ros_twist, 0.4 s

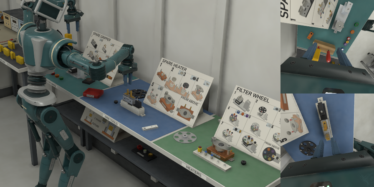R 328 -439 159, 0 -1 -100, -100 -1 0, 24. L 423 315 286, 0 0 -100, -99 -11 0, 66. Base. Camera -1152 -2327 1193, 58 70 -42, 77 -64 1

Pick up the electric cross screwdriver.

right_twist: {linear: {x: 0.000, y: 0.000, z: 0.000}, angular: {x: 0.00, y: 0.00, z: 0.00}}
right_gripper: {position: 0.024}
left_twist: {linear: {x: 0.027, y: 0.110, z: -0.022}, angular: {x: -0.01, y: 0.00, z: 1.19}}
left_gripper: {position: 0.066}
cmd_vel: {linear: {x: 0.000, y: 0.000}, angular: {z: 0.000}}
